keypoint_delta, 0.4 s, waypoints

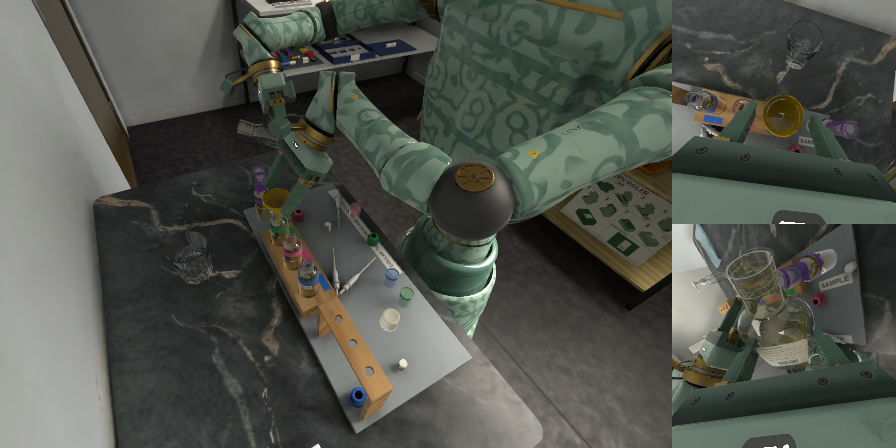R -84 405 599, 29 73 -62, -20 68 71, 72. L -84 438 470, -49 83 -27, -49 0 87, 73. Base. Camera 607, 4 74 67, 100 -6 0

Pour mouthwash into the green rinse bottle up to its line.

R500500500498506507502493493 L505495497498500508500500498 B500500500
